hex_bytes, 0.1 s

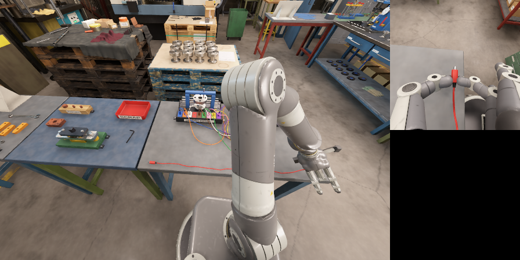R 589 630 265, 63 77 -12, -8 -8 -99, 7, tips 0 -17 158, 30 98 176, 0 13 161, -30 96 176. Base. Camera 676, 0 77 63, 100 0 0

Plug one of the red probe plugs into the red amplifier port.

81680F7D5800800800FFF80080080080080D7F4800800800800800800800800800
